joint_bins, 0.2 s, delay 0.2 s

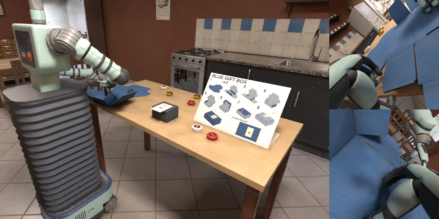R joints 47 26 -70 88 74 -49 -4, 383 41 15, 1 3 -100, 16 99 3, 71, tips 13 -3 104, 18 80 105, 3 81 105. L joints 21 35 -23 69 109 -52 -59, 496 231 -7, 18 -27 -95, -54 78 -33, 29, tips 13 -11 90, 13 -68 92, 5 -37 62. Torso joints 328. Base. Camera -392 -1217 545, 68 61 -41, 67 -74 1

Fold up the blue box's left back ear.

128 128 128 128 128 128 128 218 128 128 128 128 128 128 128 128 128 137 139 114 140 126 114 147 90 128 128 128 128 128 128 128 128 128 128 128 128 128
